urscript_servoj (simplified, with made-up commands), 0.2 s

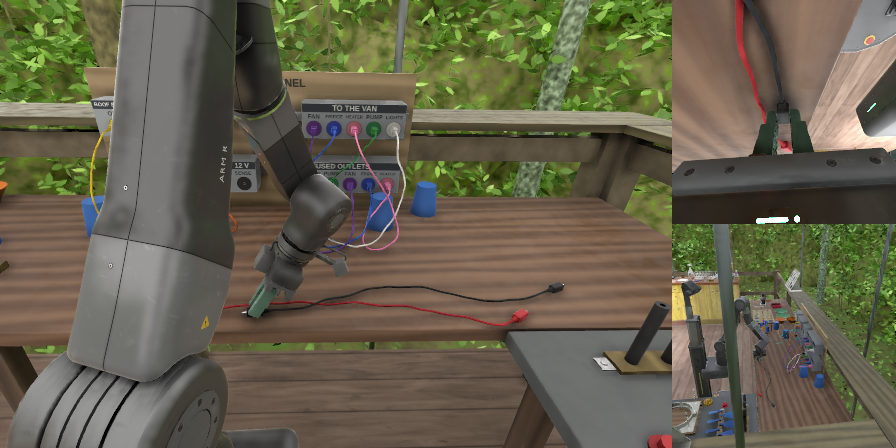R joints 20 34 108 35 58 -138, 365 -52 21, -4 53 -85, -100 -9 0, 13. Torso joints 380. Base. Camera -136 -151 443, 89 -7 -46, -7 -100 2
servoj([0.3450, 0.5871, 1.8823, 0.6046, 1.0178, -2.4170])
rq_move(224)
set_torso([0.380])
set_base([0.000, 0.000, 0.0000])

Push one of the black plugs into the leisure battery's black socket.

servoj([0.3437, 0.5319, 1.8788, 0.5896, 1.0635, -2.3721])
rq_move(254)
set_base([0.000, 0.000, -0.0001])
